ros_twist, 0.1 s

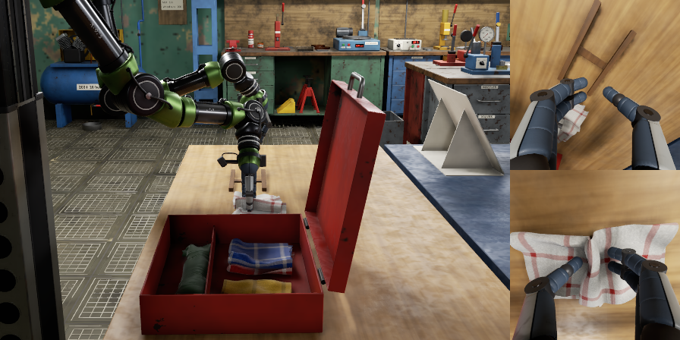R 507 35 22, 0 0 -100, -2 100 0, 36, tips 0 -27 146, 12 26 146, -12 26 146. L 520 287 142, 0 0 -100, 89 46 0, 22, tips 0 20 145, 12 -19 147, -12 -19 146. Base. Camera 527 -1522 545, 0 96 -27, 100 0 0

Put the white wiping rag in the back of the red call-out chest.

right_twist: {linear: {x: 0.050, y: 0.005, z: 0.002}, angular: {x: 0.00, y: 0.00, z: 0.00}}
right_gripper: {position: 0.036}
right_thumb: {thumb_x: 0.000, thumb_y: 0.000, thumb_z: 0.000}
right_index: {index_x: 0.000, index_y: 0.000, index_z: 0.000}
right_middle: {middle_x: 0.000, middle_y: 0.000, middle_z: 0.000}
left_twist: {linear: {x: 0.000, y: 0.000, z: 0.000}, angular: {x: 0.00, y: 0.00, z: 0.00}}
left_gripper: {position: 0.023}
left_thumb: {thumb_x: 0.000, thumb_y: 0.000, thumb_z: 0.000}
left_index: {index_x: 0.000, index_y: 0.000, index_z: 0.000}
left_middle: {middle_x: 0.000, middle_y: 0.000, middle_z: 0.000}
cmd_vel: {linear: {x: 0.000, y: 0.000}, angular: {z: 0.00}}
